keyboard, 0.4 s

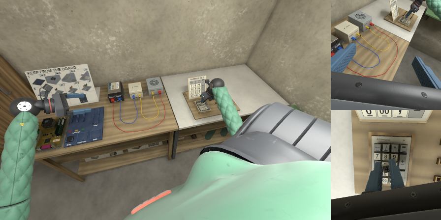R 290 755 716, -15 95 27, 88 0 48, 15. L -401 503 462, 74 42 53, 58 1 -82, 110. Base. Camera 840, 0 77 64, 100 0 0

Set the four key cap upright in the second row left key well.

R> a20 f3 s4 e12 x5 L> a1 f1
